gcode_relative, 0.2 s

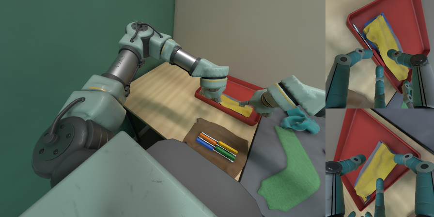R 618 -63 98, 64 4 -77, -77 -2 -64, 62, tips 0 -39 147, 34 19 147, -34 20 147. L 571 116 94, 64 0 -77, 77 -1 64, 34, tips 0 25 146, 21 -12 147, -22 -13 146. Base. Camera 85 49 481, 49 41 -77, 64 -77 0

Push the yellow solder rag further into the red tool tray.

T1 G91 G1 X9.1 Y8.3 Z-2.8 A-0.4 B-2.7 C-1.2 S62.3
T2 G91 G1 X23.1 Y6.5 Z-1.3 A-0.1 B-2.5 C0.0 S33.9
